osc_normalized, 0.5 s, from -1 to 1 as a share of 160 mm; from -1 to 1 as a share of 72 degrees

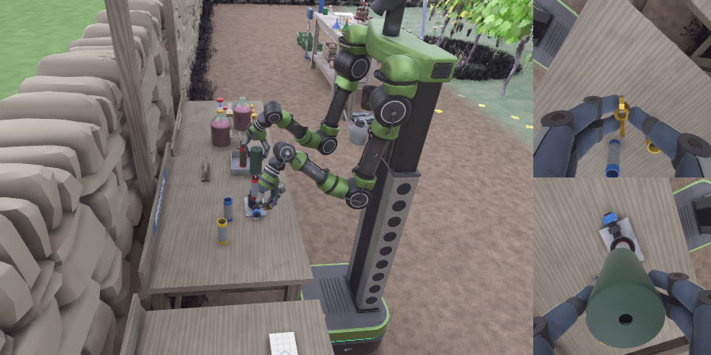R 501 -125 1125, 0 0 -100, -95 33 0, 49, tips 0 -33 145, 12 34 147, -12 33 147. L 483 204 1088, 0 0 -100, 84 54 0, 5, tips 0 14 144, 12 -9 146, -12 -7 146. Base. Camera 648 1375 2016, -11 -82 -56, -99 11 4

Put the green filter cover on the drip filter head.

[-0.006, 0.009, -0.195, 0.010, 0.015, 0.000, 0.45, 0.000, 0.000, 0.000, 0.000, 0.000, 0.000, 0.000, 0.000, 0.000, 0.000, 0.000, 0.000, 0.000, 0.000, 0.000, 1.00, 0.000, 0.000, 0.000, 0.000, 0.000, 0.000, 0.000, 0.000, 0.000, 0.000, 0.000, 0.000]
